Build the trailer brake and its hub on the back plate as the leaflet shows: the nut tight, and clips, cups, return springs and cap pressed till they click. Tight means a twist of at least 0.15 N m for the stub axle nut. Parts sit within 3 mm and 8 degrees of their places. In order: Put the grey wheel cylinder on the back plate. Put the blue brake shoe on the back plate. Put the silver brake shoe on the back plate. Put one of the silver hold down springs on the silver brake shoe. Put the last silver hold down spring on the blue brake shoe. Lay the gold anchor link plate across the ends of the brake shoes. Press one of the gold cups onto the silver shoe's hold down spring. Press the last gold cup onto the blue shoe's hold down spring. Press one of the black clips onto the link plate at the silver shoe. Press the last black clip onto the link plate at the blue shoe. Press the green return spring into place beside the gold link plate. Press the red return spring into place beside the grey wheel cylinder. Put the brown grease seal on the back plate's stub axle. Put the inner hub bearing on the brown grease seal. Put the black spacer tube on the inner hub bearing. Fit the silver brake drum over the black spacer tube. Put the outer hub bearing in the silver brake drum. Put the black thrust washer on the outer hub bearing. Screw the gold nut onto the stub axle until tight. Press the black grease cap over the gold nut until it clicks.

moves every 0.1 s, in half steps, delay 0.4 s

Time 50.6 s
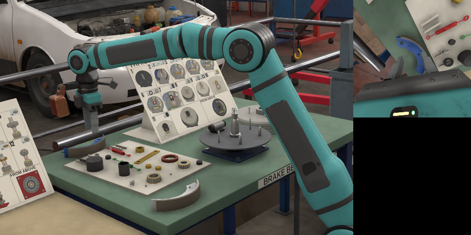C517 R425647698500600500550500414048

R501534498
R503524499
hold
R503506499500500500460
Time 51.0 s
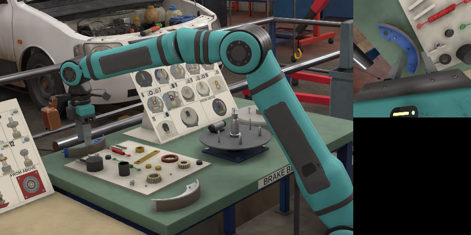C517 R421655690500600500551500414048

R503500499500500500460
R502498501500500500460
R502498501500500500490
R502496501500500500490
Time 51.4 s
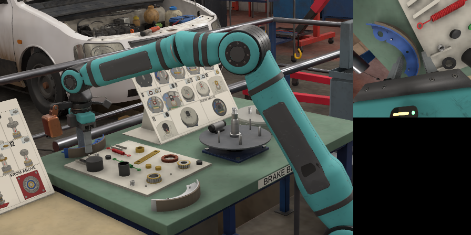C517 R421660690500600500552500414048

R502482501500500500490
R503462499
R507428497500506500500
R516398496500514500500
R536376494500528500500
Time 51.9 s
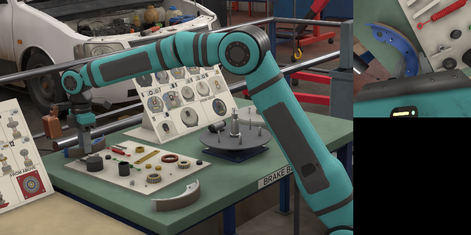C517 R421660690500600500552500414034

R563368490500540500500
R597382483500550500500
R624406477500558500500
R644438472501564498500
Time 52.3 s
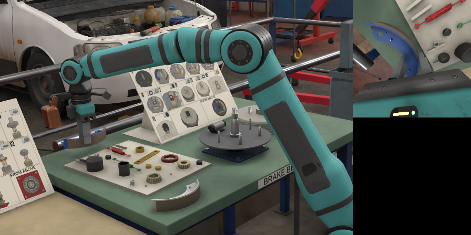C517 R422650689500600500548500412034

R658464471501570498500
R662482471500574498500
R665492468500576500500
R666496467500576500500
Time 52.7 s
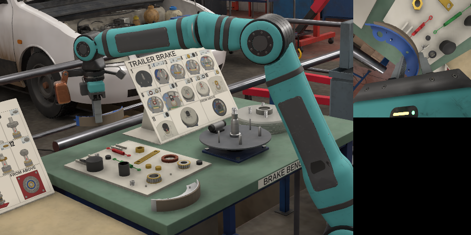C517 R436633687499600500523500403034

R665496468502578500500
R667496468502576498500
R665496469501576497500
R666496469499572498500
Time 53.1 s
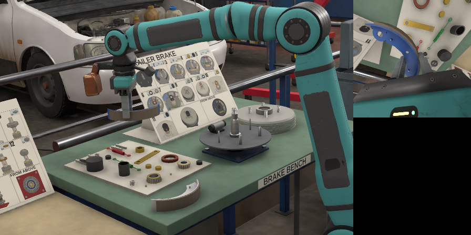C517 R464631681499600500478499403034

R665496469499568498500
R663496468499562498500
R656498470500554497500
R635510473501544499500
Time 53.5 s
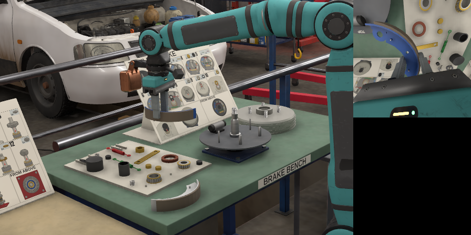C517 R490631677499600500440500420034

R607524478501534498500
R571534487501522498500
R539536492
R518526497
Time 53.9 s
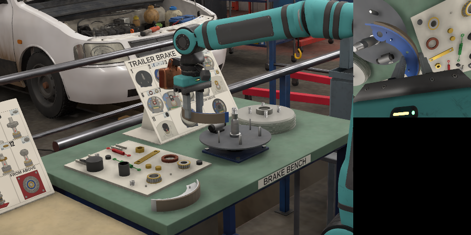C517 R514631672499600500418499442034

hold
R503502499
hold
hold
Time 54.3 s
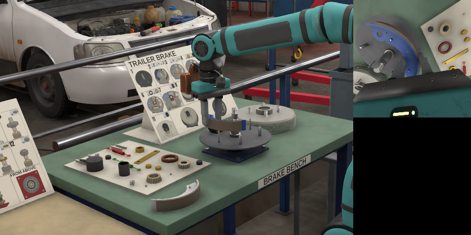C517 R522636671500600500413500450034

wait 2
R503500499
R503506499498502499500
R503510499
R501512498
R501512498500500500500
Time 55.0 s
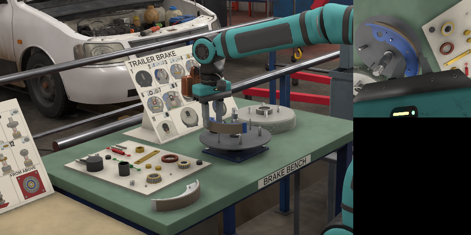C517 R523638671500600500413500450034

R501512498
R501510498
R501510498
R503510499
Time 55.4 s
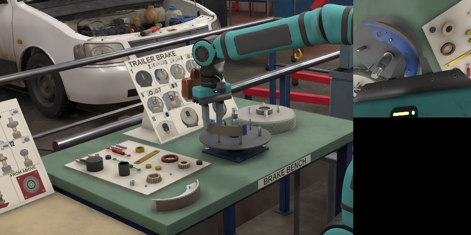C517 R523640671500600500413500451034

R503512499
R503512499
R501512498
R501510498
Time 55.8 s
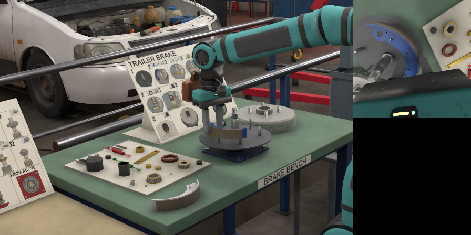C517 R523642670500600500413500451034

R501510498
R501512498
R501512498
R503510499
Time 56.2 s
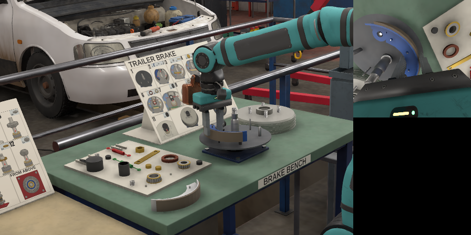C517 R523645670500600500413500451034

R503506499
hold
hold
hold
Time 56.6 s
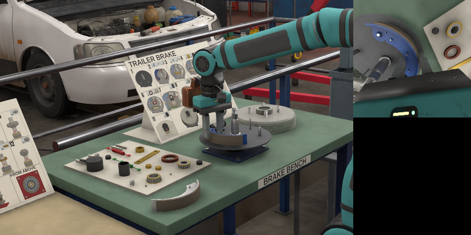C517 R523647670500600500413500451034

R501500498500500500510
R501500498499500502507
hold
hold
R501490498500500500500
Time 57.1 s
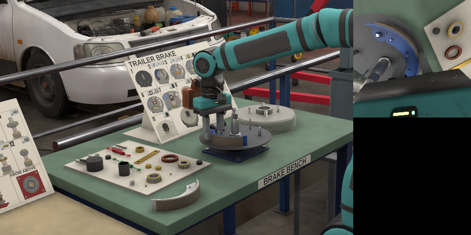C517 R523648670500600500413500451034

R500474500
R500444496500504500500
R498414487500512500500
R489410455500526500503
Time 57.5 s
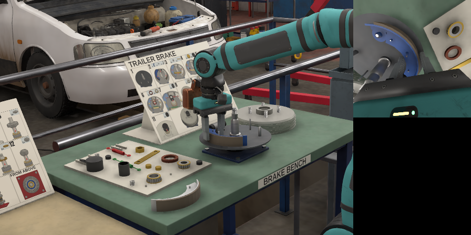C517 R523648670500600500413500451041

R475434407500540500500
R464466366500554500500
R454486341500566500500
R452494331500576500504
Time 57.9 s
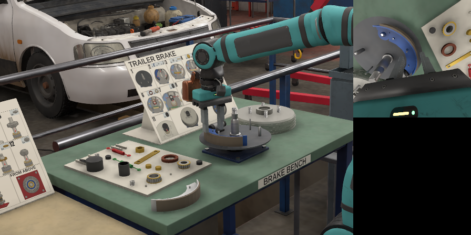C517 R523639669500600500411500454041

R452498328498582500500
R451500326498586502500
R450500327498586502500
R452500326498584500500
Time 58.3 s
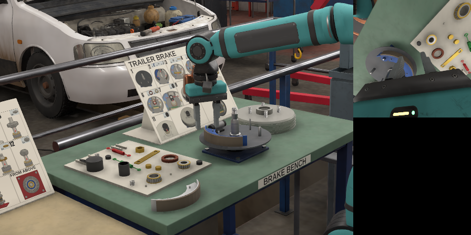C517 R517633650500600501402500481048

R451500326496582501500
R452508331496576501500
R454524338496568502500
R464550370498554501500
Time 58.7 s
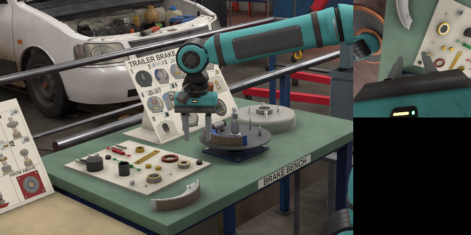C517 R509633624500600501404500526048

R478580415497538500500
R489588457497522500500
R498580483
R501556496
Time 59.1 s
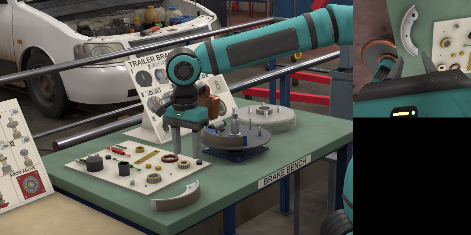C517 R501636596500600501424499565048

R501530499
R503512500
hold
hold
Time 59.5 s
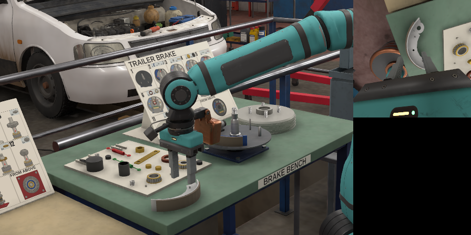C517 R499649590500600500430500572048

hold
R503506500
R501514501
R501526501
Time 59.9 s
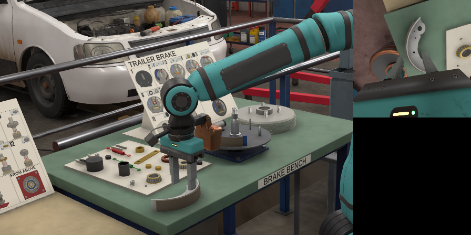C517 R499651590500600500430500572048

R501536501
R503540500
R503538500
R503530500
R503520500
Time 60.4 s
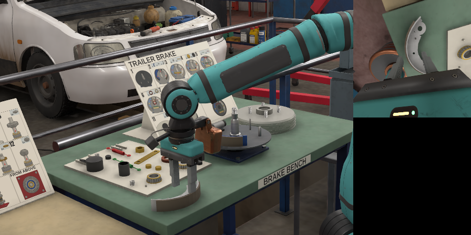C517 R499654590500600500430500572048

R501510499
R500504500500500500460
R500500500500500500460
R501500501500500500465
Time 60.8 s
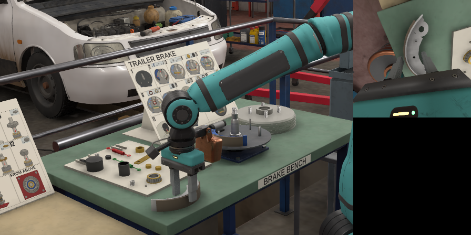C517 R499660590500600500430500572048

hold
R503496500
R503482500
R503460500
R503424500
R503390500
R501360501
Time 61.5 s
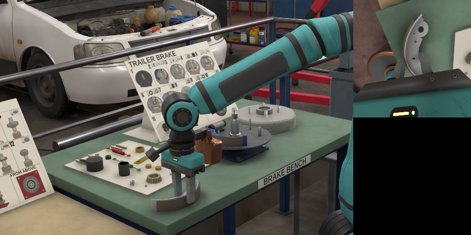C517 R499660590500600500430500572035

R501340501
R503330500500498500500
R504330504500494500500
R520352531500482500500
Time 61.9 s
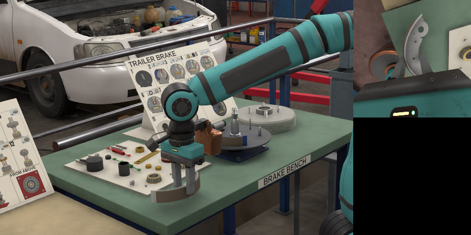C517 R499652590500600500430500572035

R537382565500470500500
R558424603500458500500
R570458627500450500500
R577482643501444502500
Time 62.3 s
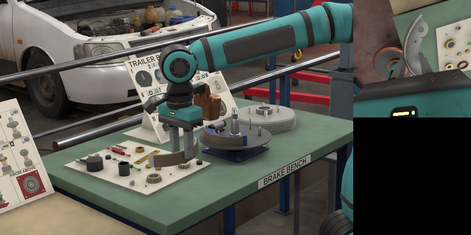C517 R499627591500600500430500571035

R582494650501438502500
R585498652503434501500
R585498653503430501500
R585498652504428501500
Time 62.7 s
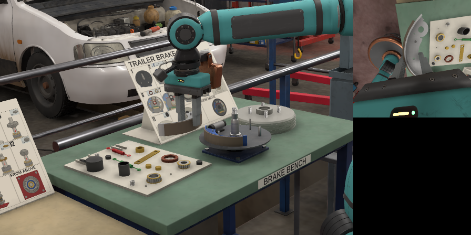C517 R507612606500600499415501553035

R584498652504426499500
R584498653504426499500
R584498654502426500500
R585500652502428500500
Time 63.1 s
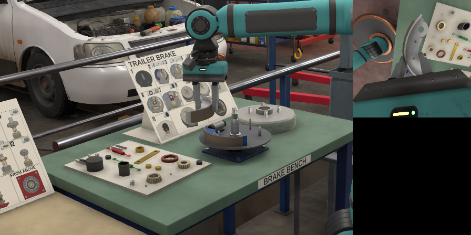C517 R518612626500600499403500525035

R585498652502430500500
R585498653504434501500
R586498653504438499500
R586502654503444499500
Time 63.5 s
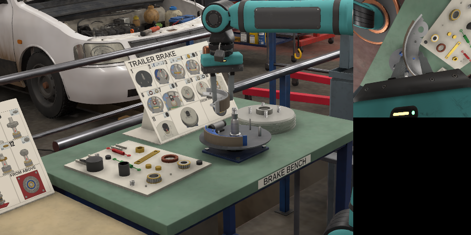C517 R531612650500600499401500485035

R580512646503450499500
R562554612501462498500
R541596572501474498500
R521620534
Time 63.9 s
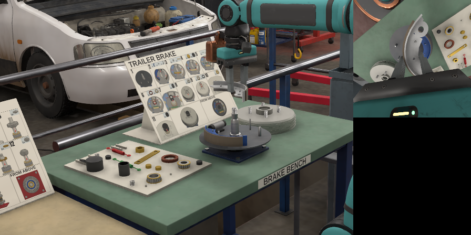C517 R545612677499600499415499447035

R510620512
R506598503
R501572499501498501500
R501542499
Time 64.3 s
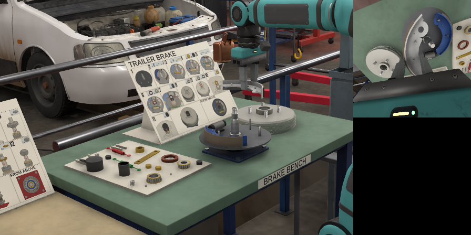C517 R553618693500600499426499432035

hold
hold
hold
hold
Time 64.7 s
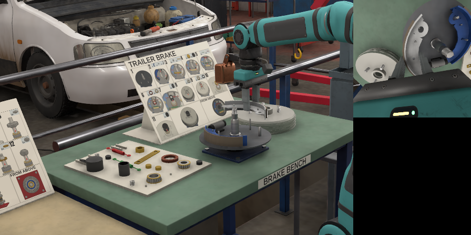C517 R555635694500600500428500430035

hold
hold
R500500497
R500504497500502500500
R501508496500504500500
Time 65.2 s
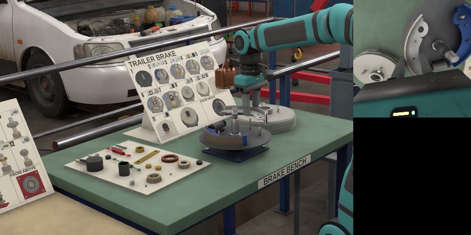C517 R555638695500600500429500430035

R501510496
R501510496
R501512499
R501512499
R501512499
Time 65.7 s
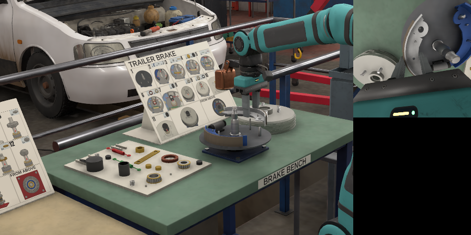C517 R555639694500600500428500431035

R501512499
R501512499
R501512499
R501512499
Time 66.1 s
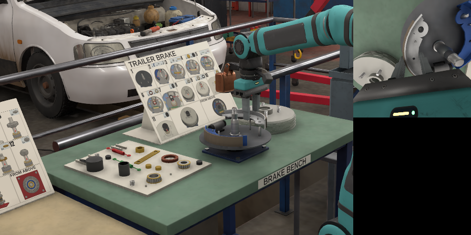C517 R555642694500600500427500431035

R501510499
R501512499
R501512499
R501512499
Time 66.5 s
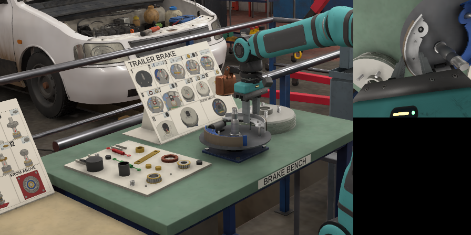C517 R555644694500600500427500431035

R501510499
R501508499
hold
R501502499
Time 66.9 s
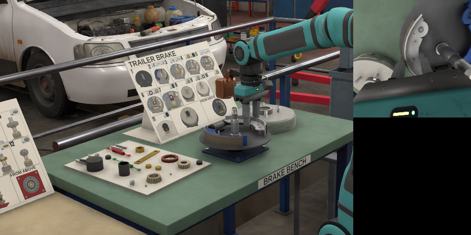C517 R555646694500600500427500431035

hold
hold
R501496499
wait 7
R501496499500500500510
R501498499500500500507
hold
hold
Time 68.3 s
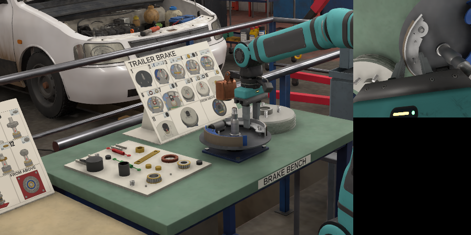C517 R555648694500600500427500431035

hold
R501490499
R500476500
R499450499
R499420499
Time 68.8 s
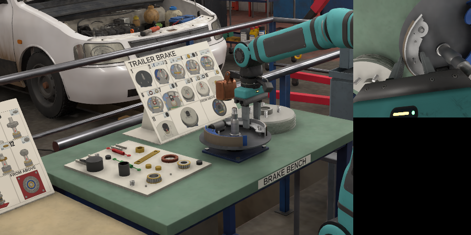C517 R555648694500600500427500431042

R501392499
R501368499500500500497
R487374485500506500500
R459396464500512500500
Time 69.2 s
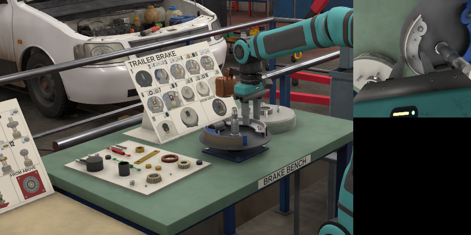C517 R554642694500600500427500431042

R430432440500518500500
R407462421500522500496
R393484410500526500500
R386494405499530502497
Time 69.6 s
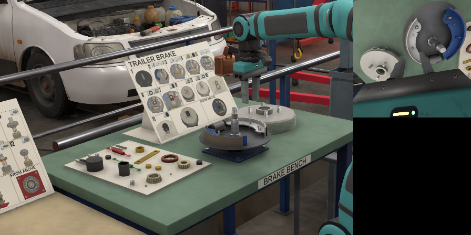C517 R554625693500600500426500432039

R383498402499532502500
R383500402499534502500
R383500401497536501500
R384500400497538501496
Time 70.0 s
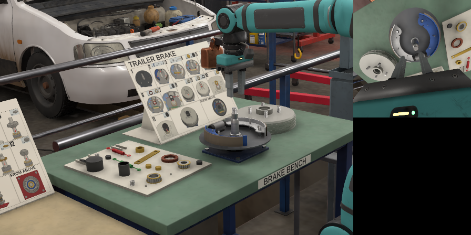C517 R539619682500600501419501441032

R382500400497538501500
R382500400499538502500
R382500400499538502500
R383500401499540502500
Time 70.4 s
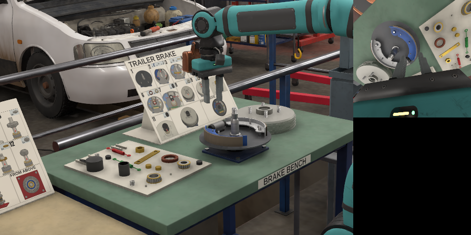C517 R519619666501600500409501460028

R381500402499538502500
R382500401498538502500
R382500401498536502500
R382500401498534502500
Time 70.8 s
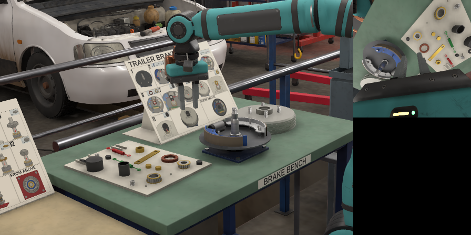C517 R501618651500600501402501479028

R383502401498530502500
R383504401498528502500
R401530417498524500500
R428572439498518500500
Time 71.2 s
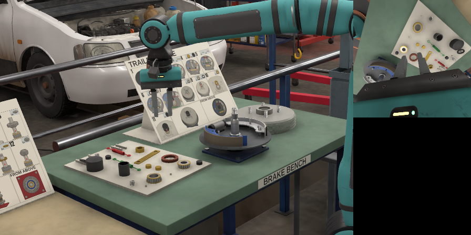C517 R482618636500600501400500499028

R458608464498512500500
R482632482
R495632493
R500622498
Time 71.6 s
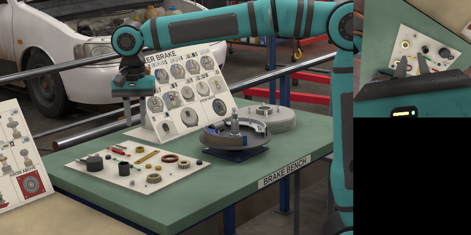C517 R466622622500600500401500512028

R502598500
R502574500
R502548500
hold
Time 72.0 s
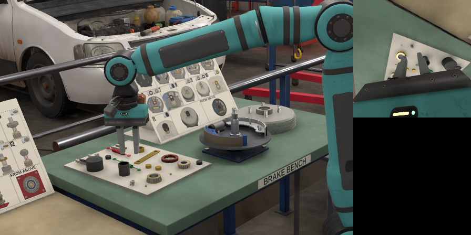C517 R463640620500600500401501515028

hold
R502500502
hold
hold
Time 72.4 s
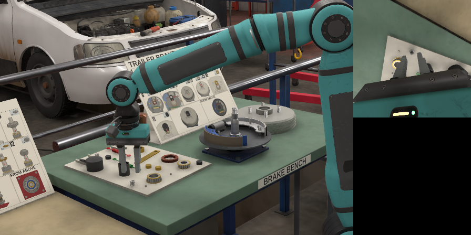C517 R463652620500600499401500515028

hold
R502498500
R504506499
R504516497
R504528497
R502536498
R502534498
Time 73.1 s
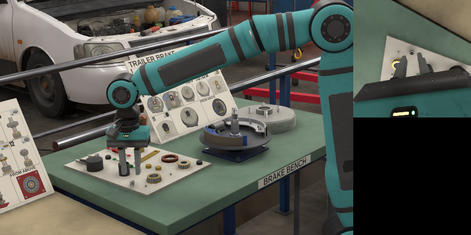C517 R463653620500600500401500515028

R502526500
hold
hold
hold
